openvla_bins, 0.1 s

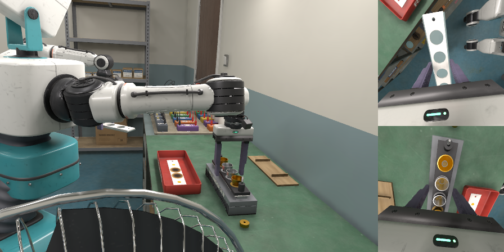R 141 160 989, -5 96 26, -98 0 -18, 77. L -351 -4 1186, -5 96 26, -45 21 -87, 55. Base. Camera 483, 5 -96 -26

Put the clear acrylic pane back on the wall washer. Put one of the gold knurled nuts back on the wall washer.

128 118 126 128 128 128 154 128 128 128 128 128 128 98 128 128 128
